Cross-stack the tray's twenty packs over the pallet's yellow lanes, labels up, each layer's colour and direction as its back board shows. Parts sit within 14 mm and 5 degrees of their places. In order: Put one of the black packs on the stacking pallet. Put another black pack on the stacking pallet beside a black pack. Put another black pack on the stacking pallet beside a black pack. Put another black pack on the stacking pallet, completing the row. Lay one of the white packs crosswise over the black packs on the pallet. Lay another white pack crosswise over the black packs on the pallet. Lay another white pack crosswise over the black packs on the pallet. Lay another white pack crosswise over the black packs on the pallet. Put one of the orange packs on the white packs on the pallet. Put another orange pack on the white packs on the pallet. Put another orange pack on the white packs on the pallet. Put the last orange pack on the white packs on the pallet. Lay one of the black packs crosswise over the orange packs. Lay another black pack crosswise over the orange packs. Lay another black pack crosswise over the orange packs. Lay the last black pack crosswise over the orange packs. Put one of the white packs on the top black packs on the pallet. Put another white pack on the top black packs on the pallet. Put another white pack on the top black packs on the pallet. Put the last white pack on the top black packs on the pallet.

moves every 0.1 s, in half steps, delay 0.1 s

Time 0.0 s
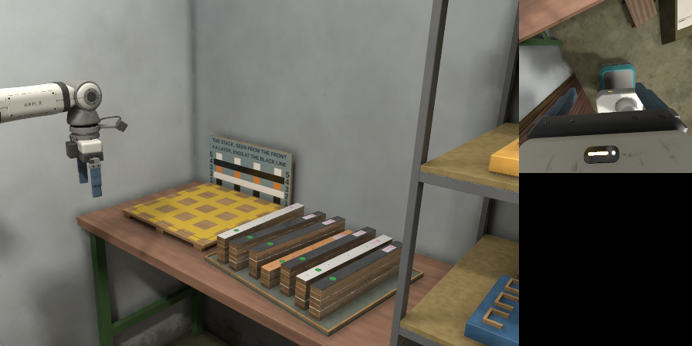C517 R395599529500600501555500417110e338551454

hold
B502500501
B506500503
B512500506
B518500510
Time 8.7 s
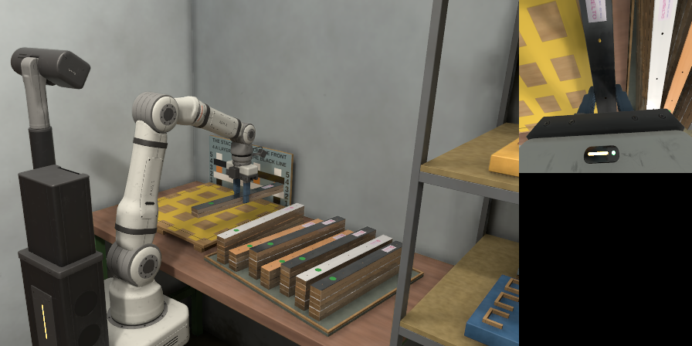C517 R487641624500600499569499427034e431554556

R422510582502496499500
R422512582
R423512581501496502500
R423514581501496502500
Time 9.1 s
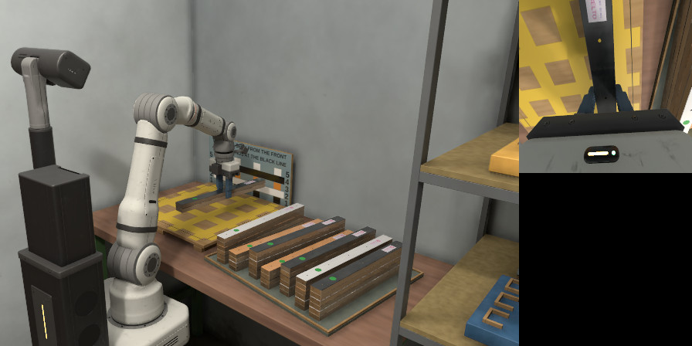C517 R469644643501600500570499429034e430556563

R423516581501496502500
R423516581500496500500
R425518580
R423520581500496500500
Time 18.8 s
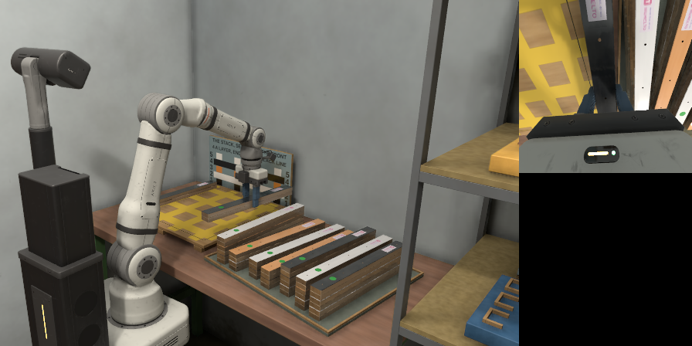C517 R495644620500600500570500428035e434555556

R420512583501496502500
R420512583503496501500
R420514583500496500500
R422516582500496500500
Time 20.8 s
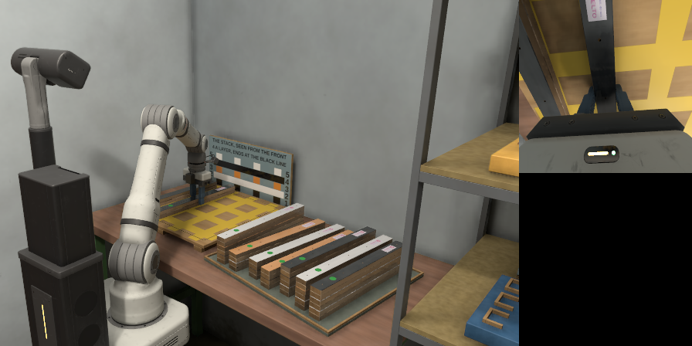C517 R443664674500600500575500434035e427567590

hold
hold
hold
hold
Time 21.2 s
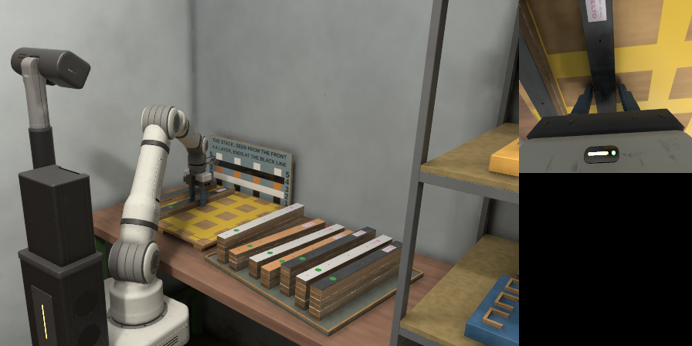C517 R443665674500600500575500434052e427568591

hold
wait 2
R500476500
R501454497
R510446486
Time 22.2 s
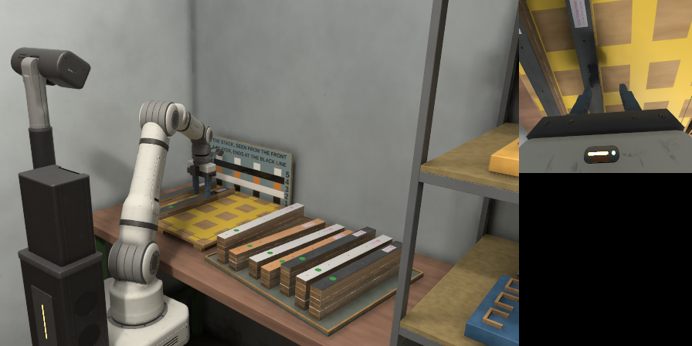C517 R448654669500600500575500434052e427564584

R580476420498502501500
R580480417498504501500
R580482417
R580484417499502498500
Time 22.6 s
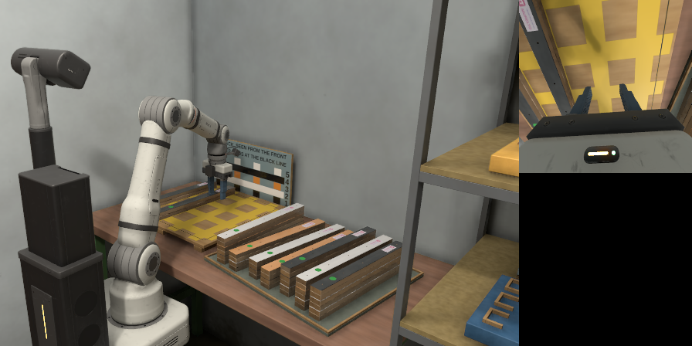C517 R466649651499600500574501432052e431559572

R580486417499502498500
R582488416499504498500
R582488416
R580488417
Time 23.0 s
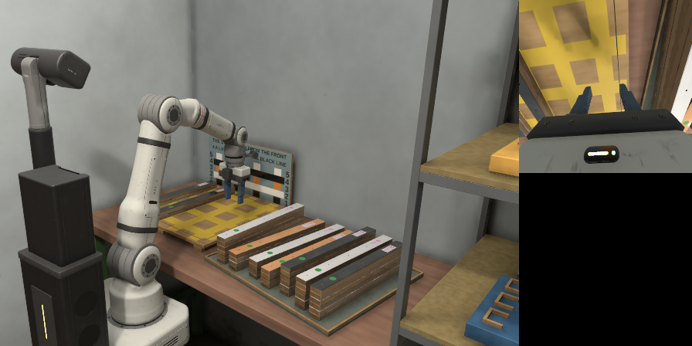C517 R480646636500600500573501431052e433556562

R580490417500502500500
R580490417500504500500
R582492416
R581492419497502499500
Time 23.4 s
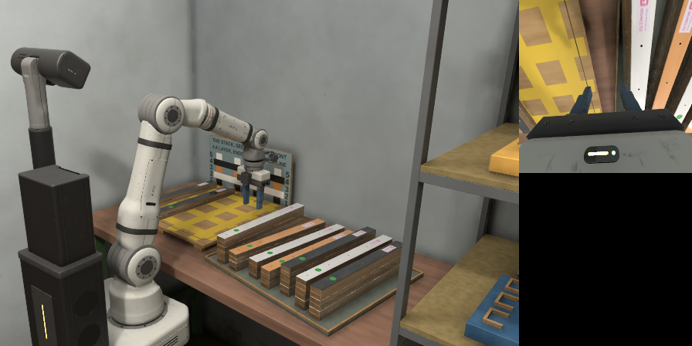C517 R498644617499600501571501430052e435555555

R581494419497502499500
R583494418499504498500
R582496416
R582496416
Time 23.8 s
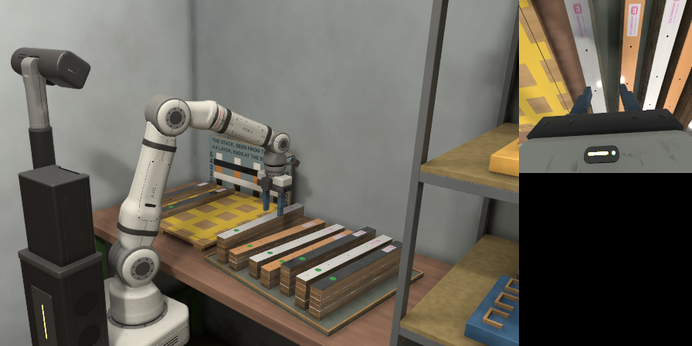C517 R515643600500600500570501428052e440555552

R581496419500502500500
R581498419500504500500
R582500416
R582502416497502499500
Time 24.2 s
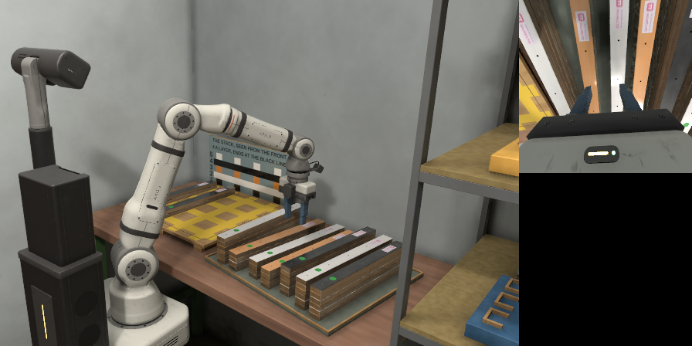C517 R531642583499600501568501427052e447557549

R581504419499502498500
R578506421499504498500
R573510424
R561516439
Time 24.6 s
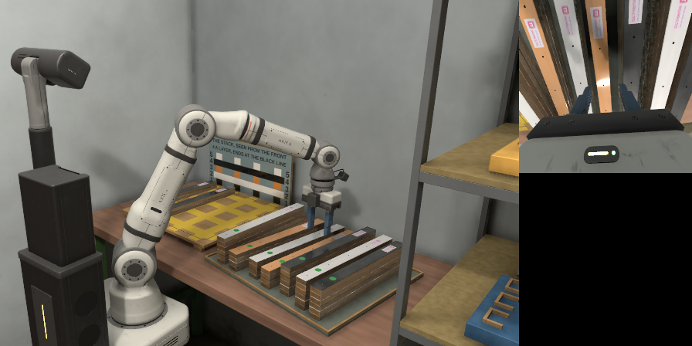C517 R546643568500600501567501426052e458560546

R542520457
R522514479
hold
hold
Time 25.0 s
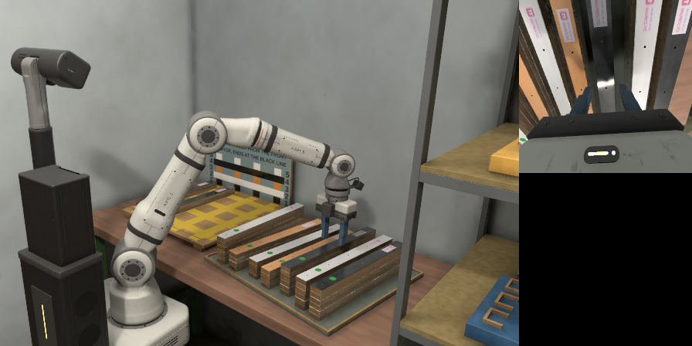C517 R555646558500600500567500426052e466564544

hold
R499518498500502500500
R500536496
R500544496
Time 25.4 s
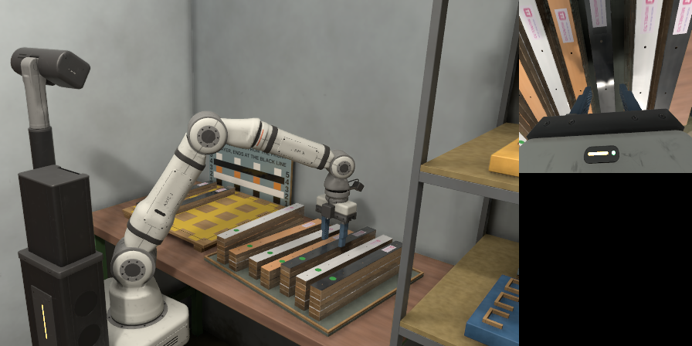C517 R555647558500600500567500425052e466564544

R499538498500500500460
R498524501500500500460
R500512500500500500460
R500502500500500500460
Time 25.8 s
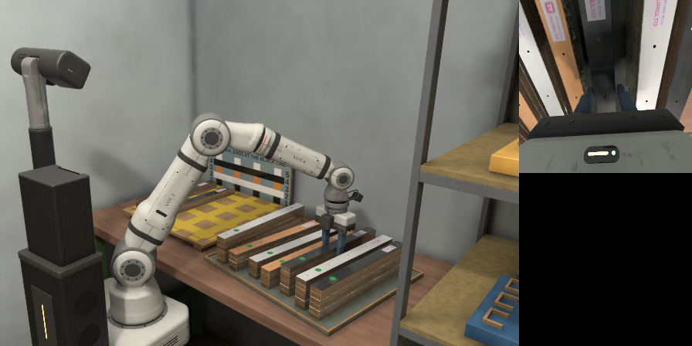C517 R555655558500600500566500425038e468565544

R500500500500500500465
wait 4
R500476500
R498454501
R491442508
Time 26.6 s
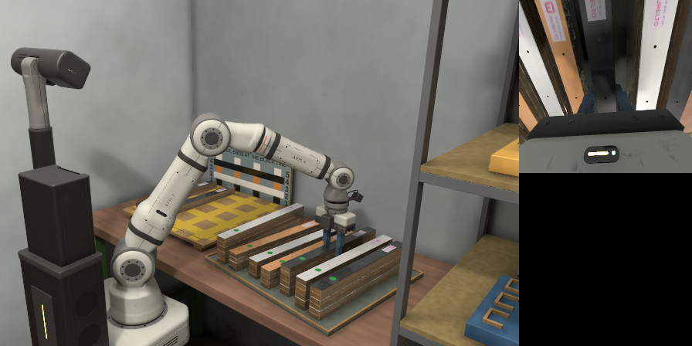C517 R555654558500600500566500425034e468565544

R479448523
R459460547500498500500
R436470568
R423478581500496500500
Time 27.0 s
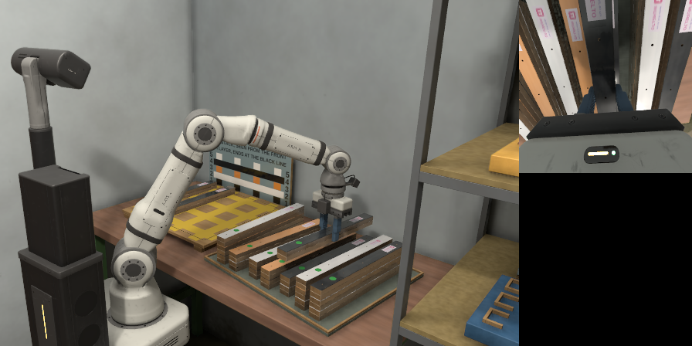C517 R552645561500600500566500425034e462562545

R420484583500496500500
R419490586500496500500
R417494587
R417496587501496502500
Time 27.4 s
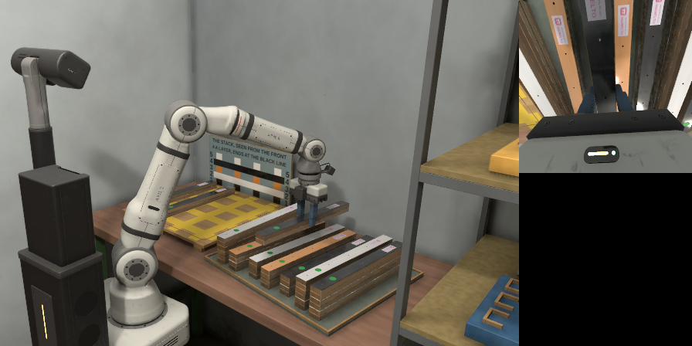C517 R537641577500600500568499427034e450558549

R417498587501496502500
R417500587500496500500
R417502590500496500500
R417504587
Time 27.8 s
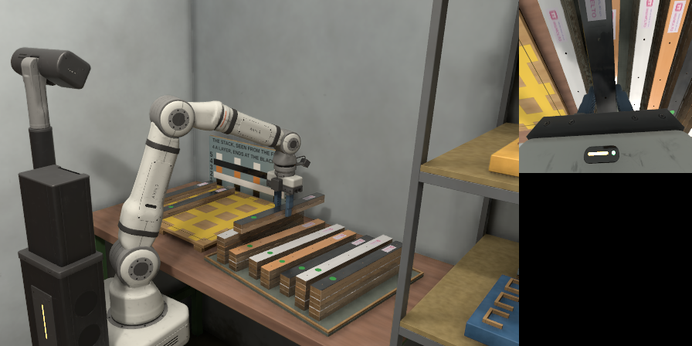C517 R520641595500600500570500428034e441555551

R419506586501496502500
R419508586
R419510589502496499500
R419514589
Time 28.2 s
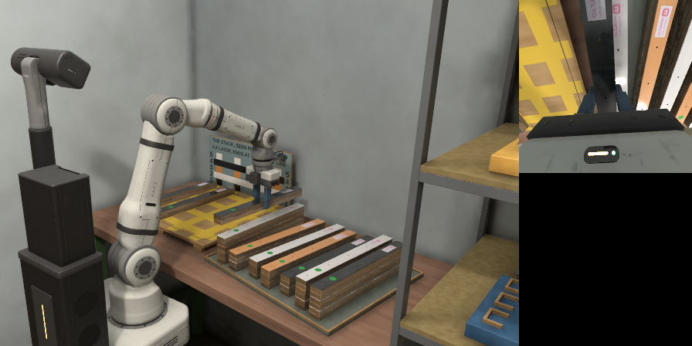C517 R502642615500600499572500430034e436555555

R419516589501496502500
R420518588501496502500
R422522586501496502500
R421526585500496500500
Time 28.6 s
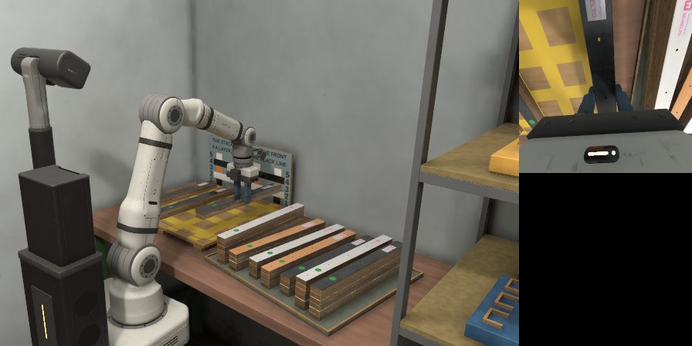C517 R485646633500600500573500432034e434556561

R423532584
R427542579501498502500
R436550568501498502500
R457550548
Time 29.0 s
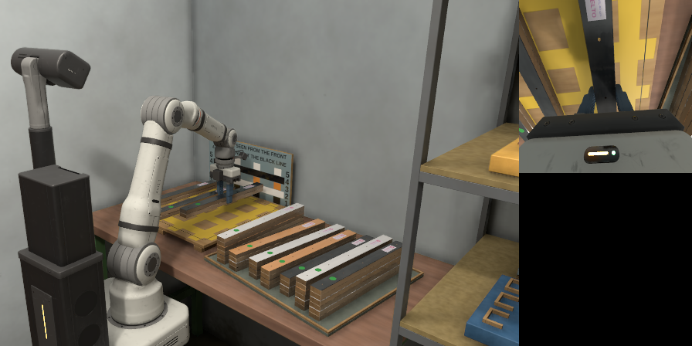C517 R469652650500600499574499433034e433559571

R476544529500498500500
R492526510
R498510504
hold
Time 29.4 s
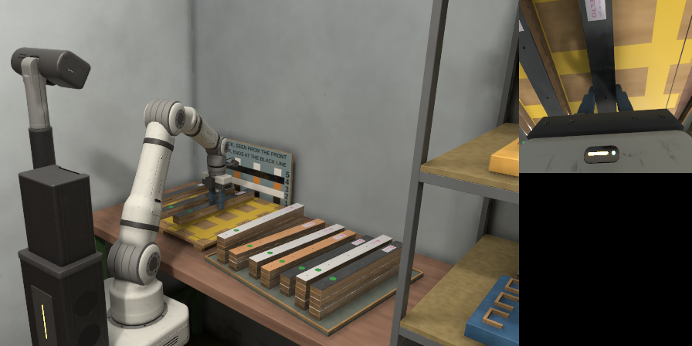C517 R463661657500600499575500434034e433562579

hold
R502508499
R502516499
R500516500
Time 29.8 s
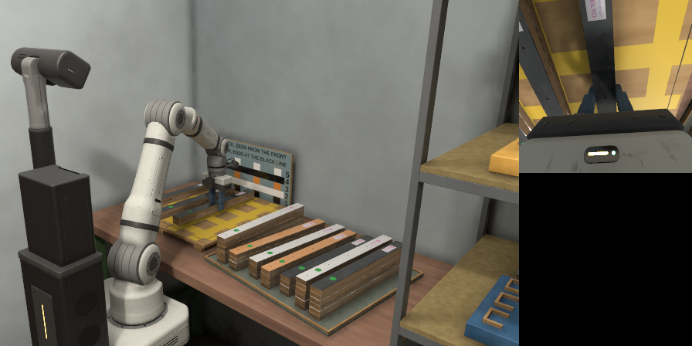C517 R463662657500600500575500434034e433562579

R500510500502500499518
hold
R499500498500500500500
R500500500
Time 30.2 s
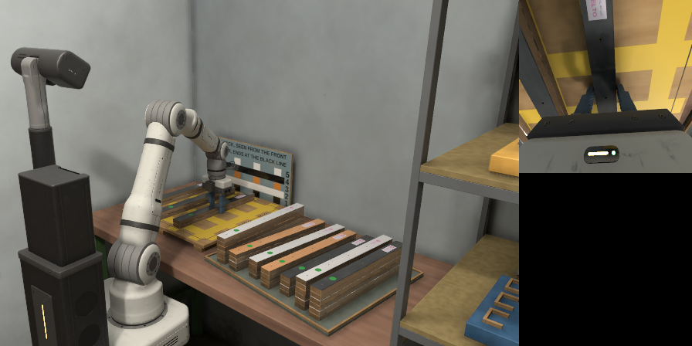C517 R463665657500600500575500434041e433562580

hold
hold
R499476498
R502450496
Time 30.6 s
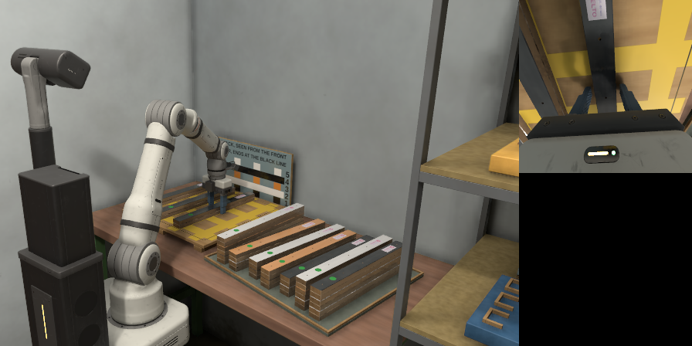C517 R463665657500600500575500434052e433562580

R514438484
R529444468
R549454443500502500500
R564462425500502500489
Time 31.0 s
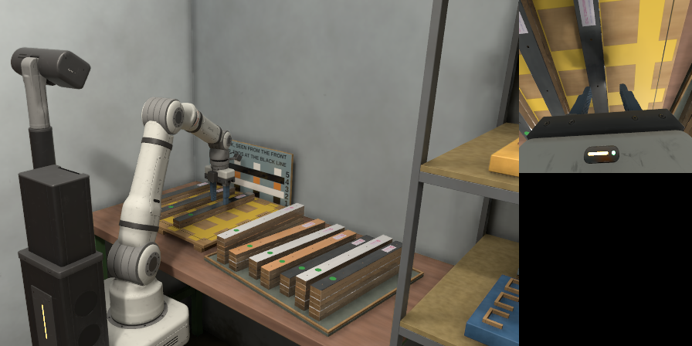C517 R467653652500600500575500434052e432560574

R574470414500502500500
R575476413500502500500
R577478412
R577482412498502501500
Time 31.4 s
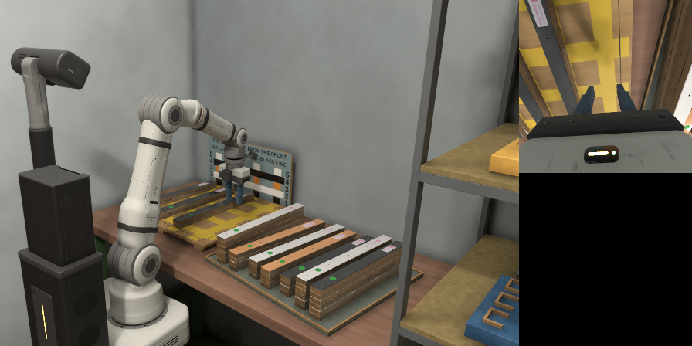C517 R480648637500600501574500433041e433556563

R578484414498504501500
R578486414
R577488412499502498500
R577490412499502498500
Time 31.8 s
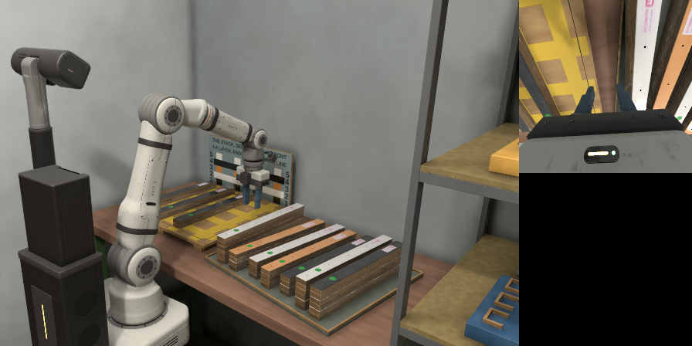C517 R498644617499600501573501432041e435555556

R577492412
R579492411499502498500
R579492411499502498500
R578494414
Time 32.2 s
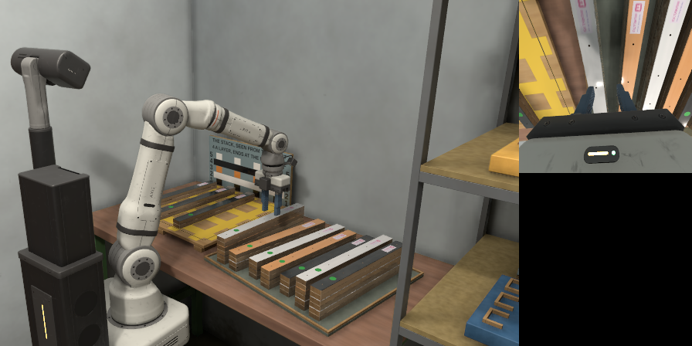C517 R513642599500600501572500431041e438554551

R578494414500502500500
R577496412500504500500
R579496411
R580498412497502499500
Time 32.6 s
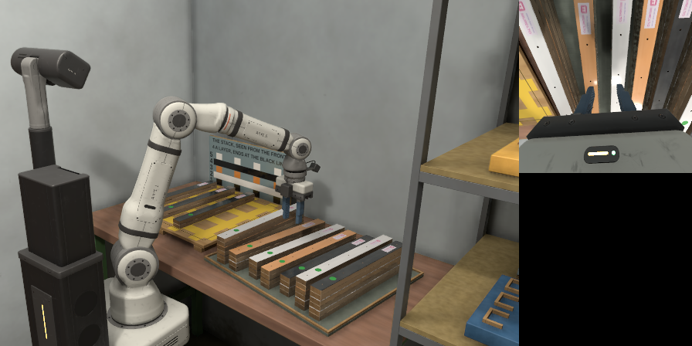C517 R527641583500600501571501430041e445556548

R580498412497502499500
R577500412
R577502412499502498500
R578502414499504498500
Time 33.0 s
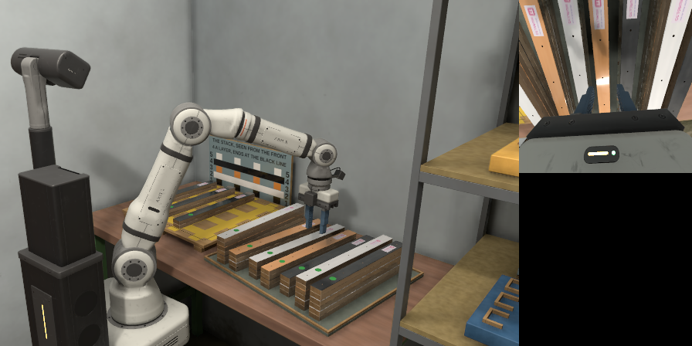C517 R545641563499600500570500429041e455559545

R578504414
R577506412500502500500
R575510413500502500500
R572514419
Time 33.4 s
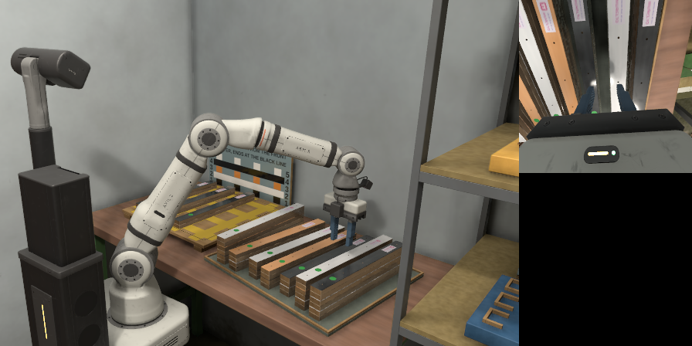C517 R560642545499600500569501427041e467565540

R557520436499502498500
R540522454
R520514476
hold
